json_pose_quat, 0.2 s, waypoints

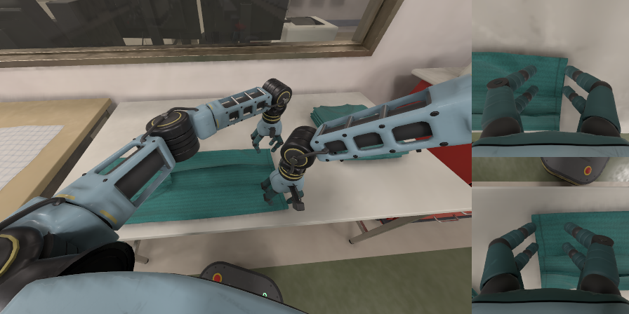R 376 -52 56, 0 0 -100, -35 94 0, 40, tips 19 -28 131, 19 28 131, -19 28 131, -19 -28 131. L 576 20 57, 0 0 -100, 34 -94 0, 40, tips 19 28 131, 19 -28 131, -19 -28 131, -19 28 131. Base. Head 15 50. Camera 128 20 510, 62 17 -77, 26 -97 0
{"right": {"position": [0.376, -0.052, 0.056], "rotation": [0.000, 0.176, -0.984, 0.000], "gripper": 0.040, "thumb": [0.019, -0.028, 0.131], "index": [0.019, 0.028, 0.131], "middle": [-0.019, 0.028, 0.131], "ring": [-0.019, -0.028, 0.131]}, "left": {"position": [0.576, 0.020, 0.057], "rotation": [0.000, 0.985, 0.174, 0.000], "gripper": 0.040, "thumb": [0.019, 0.028, 0.131], "index": [0.019, -0.028, 0.131], "middle": [-0.019, -0.028, 0.131], "ring": [-0.019, 0.028, 0.131]}, "base": [0.000, 0.000, 0.000], "head": [0.262, 0.873]}

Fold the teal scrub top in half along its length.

{"right": {"position": [0.379, -0.053, 0.043]}, "left": {"position": [0.573, 0.019, 0.043]}, "head": [0.260, 0.872]}
